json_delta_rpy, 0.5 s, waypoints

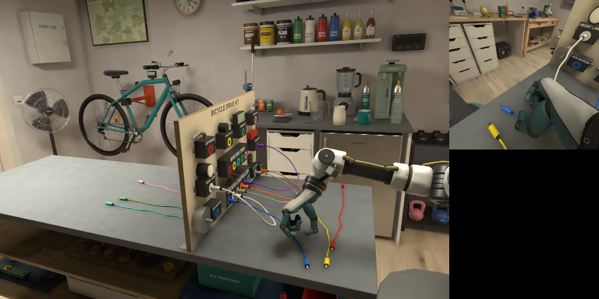R 389 -332 55, -30 37 -88, 79 62 -1, 12, tips 18 28 106, 18 66 107, 7 44 75, -10 40 66, -21 39 60. Base. Camera 119 424 560, 54 -79 -29, -84 -55 -5

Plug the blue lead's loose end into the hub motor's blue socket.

{"arm": {"position": {"x": -25.1, "y": 26.7, "z": -47.8}, "rotation": {"roll": 0.6, "pitch": -0.3, "yaw": -9.3}, "thumb": {"thumb_x": -0.1, "thumb_y": -0.2, "thumb_z": 0.1}, "index": {"index_x": 0.0, "index_y": 0.1, "index_z": 0.0}, "middle": {"middle_x": 0.0, "middle_y": 0.1, "middle_z": 0.1}, "ring": {"ring_x": -0.1, "ring_y": -0.5, "ring_z": -0.1}, "little": {"little_x": 0.3, "little_y": 0.0, "little_z": 0.1}}}
